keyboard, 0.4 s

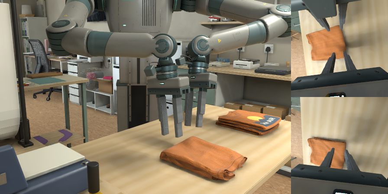R 81 301 819, 10 99 -10, -71 14 69, 43. L 162 302 907, -9 96 -28, -71 14 69, 34. Base. Camera 388, 0 23 97, 100 0 0

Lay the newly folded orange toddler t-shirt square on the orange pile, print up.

R> a5 f19 w5 L> a8 f18 w6 z3
